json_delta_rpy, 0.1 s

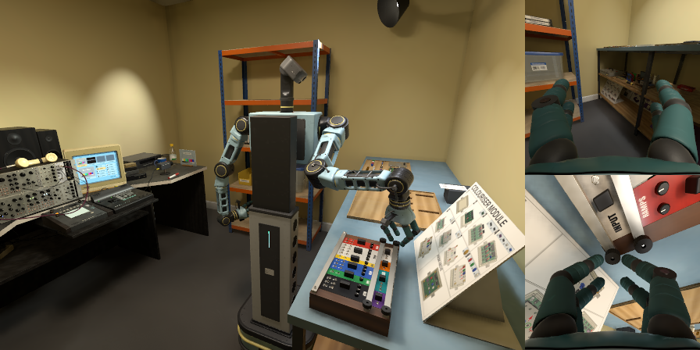R -229 -521 932, 23 -12 -97, 49 87 1, 23, tips 19 -19 131, 19 20 131, -19 19 131, -19 -19 131. L 204 261 733, 83 -54 10, -55 -84 4, 112, tips 19 66 131, 19 -66 131, -19 -66 131, -19 66 131. Base. Camera -1157 -463 1401, 86 43 -28, 44 -90 -2

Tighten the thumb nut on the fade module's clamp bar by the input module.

{"right": {"position": {"x": 0.0, "y": -1.2, "z": -1.0}, "rotation": {"roll": 0.0, "pitch": 0.0, "yaw": -1.5}, "grip": 0.03}}
